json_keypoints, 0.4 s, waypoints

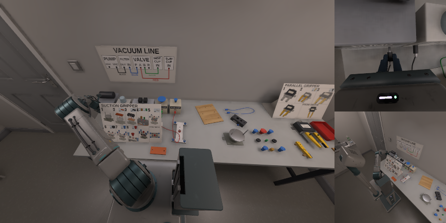R 468 -560 48, -24 -38 -89, -96 -1 26, 13. Base. Head -87 48. Camera -73 72 789, 3 -66 -75, -100 -5 0
{"arm": {"points": [497.3, -514.1, 155.5, 484.3, -559.4, 43.9, 452.2, -559.7, 52.7]}, "base": [0.0, 0.0, 0.000], "head": [-1.519, 0.845]}

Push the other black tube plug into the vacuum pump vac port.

{"arm": {"points": [497.1, -524.6, 155.0, 478.3, -571.2, 45.6, 459.0, -571.4, 50.8]}, "head": [-1.505, 0.841]}
